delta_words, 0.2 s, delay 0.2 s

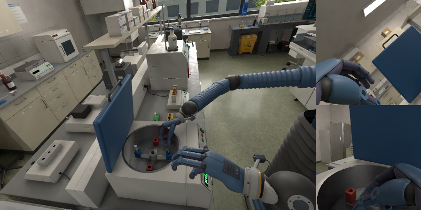R -31 646 515, -25 69 -68, -96 -27 7, 7, tips 16 23 145, 16 52 142, 7 38 69, -9 36 58. L 33 421 246, -70 64 31, 59 77 -26, 57, tips 15 -6 144, 23 -77 142, 6 -77 142, -10 -78 138. Camera 1769, -7 59 80, 99 12 0

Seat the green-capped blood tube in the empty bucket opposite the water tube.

R right 5 down 9 near 2 tipleft 3 close 7t499510500i501490495m500499498r500500500 L close 1t500500500m500500500
